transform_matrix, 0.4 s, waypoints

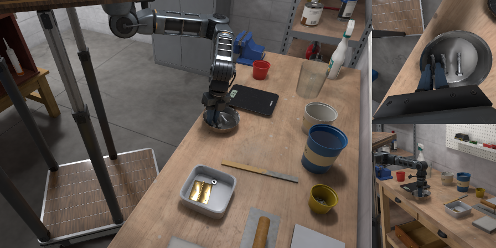R 580 -376 922, -11 2 -99, 99 12 -10, 12. Camera 283 -1138 1628, 18 72 -67, 97 -25 -1
matrix: -0.114 0.988 -0.106 0.580 0.993 0.117 0.022 -0.376 0.034 -0.103 -0.994 0.922; gripper: 0.012

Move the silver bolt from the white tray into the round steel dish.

matrix: -0.114 0.988 -0.105 0.585 0.993 0.117 0.022 -0.376 0.034 -0.102 -0.994 0.989; gripper: 0.052
